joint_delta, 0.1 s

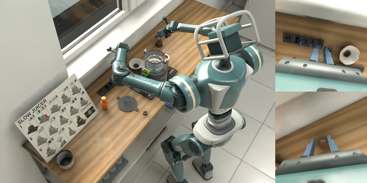R joints 76 19 -91 48 -120 42 37, 739 -166 878, 64 6 -76, 11 -99 1, 40. L joints 90 36 -106 72 -98 66 56, 611 256 890, 25 7 -97, 27 -96 0, 16. Torso joints 400. Base. Camera -565 865 2271, 53 -34 -78, -55 -84 0

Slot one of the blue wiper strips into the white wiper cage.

L495501498502495495509500
